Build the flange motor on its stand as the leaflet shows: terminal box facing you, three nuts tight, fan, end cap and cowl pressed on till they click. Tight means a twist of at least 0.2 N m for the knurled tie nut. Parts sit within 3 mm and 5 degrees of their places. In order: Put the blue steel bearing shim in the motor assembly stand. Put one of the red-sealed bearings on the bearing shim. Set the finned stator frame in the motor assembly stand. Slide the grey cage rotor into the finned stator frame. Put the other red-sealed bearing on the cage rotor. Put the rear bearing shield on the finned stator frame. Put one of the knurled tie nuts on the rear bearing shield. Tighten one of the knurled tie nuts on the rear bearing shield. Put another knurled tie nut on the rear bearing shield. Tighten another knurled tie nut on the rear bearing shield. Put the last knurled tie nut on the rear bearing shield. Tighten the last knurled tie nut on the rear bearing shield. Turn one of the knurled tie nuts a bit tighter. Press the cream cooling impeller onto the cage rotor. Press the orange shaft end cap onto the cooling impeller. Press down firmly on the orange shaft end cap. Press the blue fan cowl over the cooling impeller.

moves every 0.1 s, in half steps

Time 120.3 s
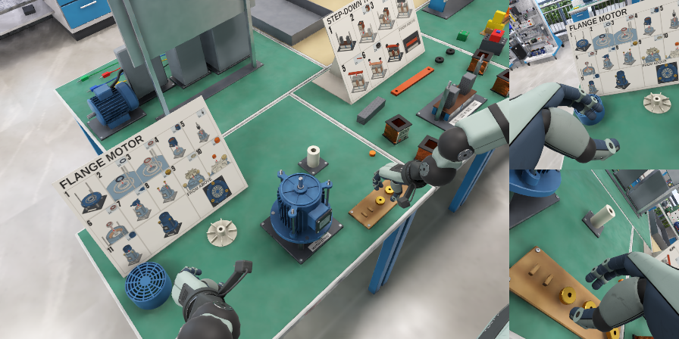C550 R563706399500600500446500584036t512515604i520564605m505564605r492534555e632613383 L460666326521586546591500458038t513486604i520435606m505435606r492466556e461609228

R491552507
R495548505
R498534502
R500520500
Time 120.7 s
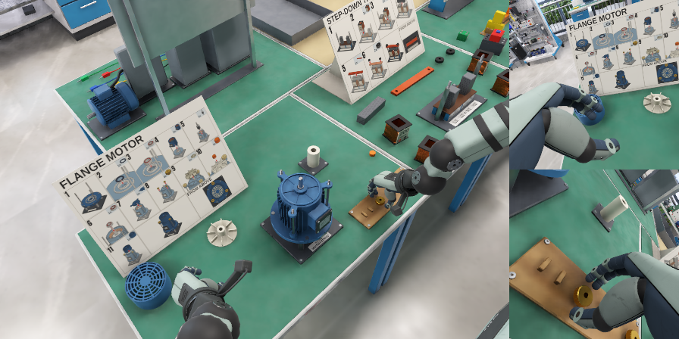C550 R562715400500600500446500584036t512515604i520564605m505564605r492534555e627618385 L460666326521586546591500458038t513486604i520435606m505435606r492466556e461609228

R502508498
hold
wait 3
R500498500
R500500502
